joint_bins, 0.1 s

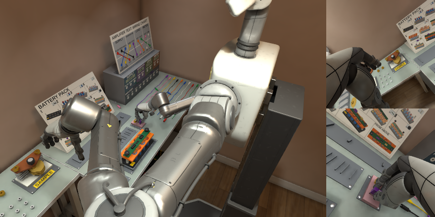R joints 12 32 -49 96 -7 -56 64, 563 -205 41, 7 0 -100, 100 -1 7, 2, tips 17 41 134, 26 59 135, 6 59 136, -11 43 67. L joints -16 98 6 144 53 -58 64, 464 402 423, 0 0 -100, -100 0 0, 104, tips 9 10 133, 25 -112 135, 7 -113 135, -11 -113 131. Torso joints 929. Base. Camera -19 739 1013, 33 -71 -62, -89 -46 5

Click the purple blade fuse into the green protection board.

128 126 127 139 128 115 127 0 128 127 128 128 128 128 128 128 128 128 128 127 128 128 128 128 128 128 128 255 128 128 128 128 128 128 128 128 128 128 128 128 128 128 128 128
